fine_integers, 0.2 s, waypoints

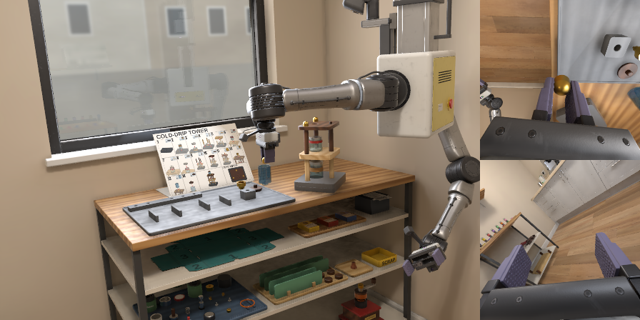R -98 238 682, -7 100 5, 85 8 -52, 94. L 455 277 992, 0 -1 -100, 85 -53 0, 20. Base. Camera -512 1635 1344, 62 -76 -21, -78 -62 -6
-9769,23769,68154,-13439,-8141,-7568,9400,45459,27749,99203,27442,15167,-35,2011,0,0,0

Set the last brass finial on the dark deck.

-9752,23781,68159,-13438,-8142,-7570,9400,45236,26654,100803,27449,15139,-24,0,16,-6,0
